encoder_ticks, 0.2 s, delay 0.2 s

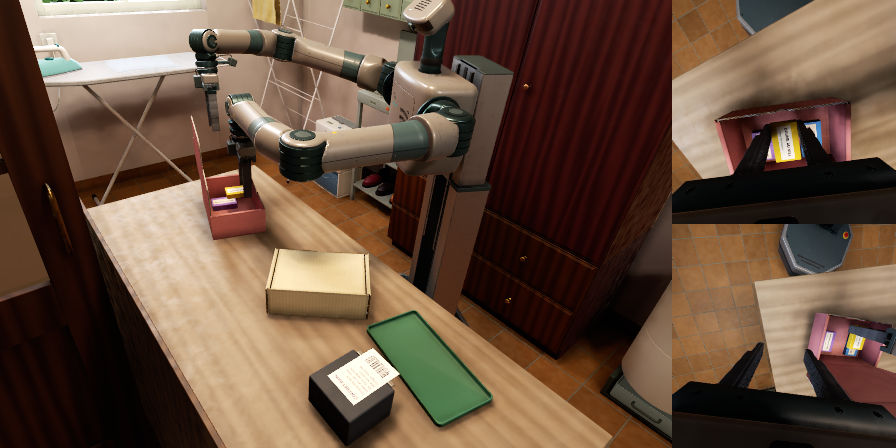R joints 101 34 -90 76 105 -93 34, 701 -210 202, -3 17 -99, -15 97 17, 75. L joints 90 19 -89 93 90 -91 83, 614 35 87, 0 1 -100, -15 99 1, 47. Torso joints 664. Base. Camera 634 1255 767, -21 -81 -55, -98 21 6
3194,2438,1028,2916,3245,992,2439,75,3077,2266,1033,3111,3072,1011,2992,47,664,0,0,2048

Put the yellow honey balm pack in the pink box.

3193,2438,1028,2917,3245,993,2439,75,3022,2265,998,3105,3016,1063,2990,45,665,0,0,2048
